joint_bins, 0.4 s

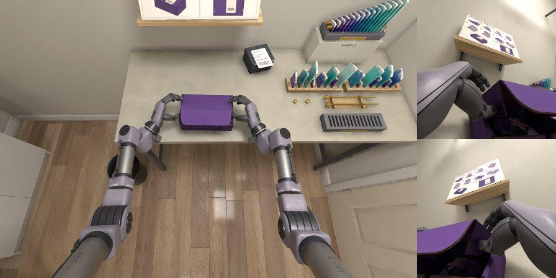R joints 18 4 65 114 -37 -64, 635 -94 960, 47 82 -33, 77 -20 61, 28, tips 13 27 124, 22 68 125, 5 71 126, -13 74 121, -32 64 109. L joints 21 7 60 117 -41 -65, 640 116 958, 44 -83 -34, -78 -17 -61, 43, tips 15 -17 124, 23 -76 125, 5 -75 125, -13 -74 122, -34 -73 110. Torso joints 574. Base. Head 0 69. Camera 216 0 1661, 36 0 -93, 0 -100 0

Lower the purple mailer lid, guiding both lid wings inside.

125 142 136 151 139 130 111 129 121 128 129 134 128 128 133 128 127 133 128 126 136 128 127 142 129 155 134 126 128 128 127 128 128 128 128 128 128 128 128 128 128 128 125 128 128 128 128 128 128 128
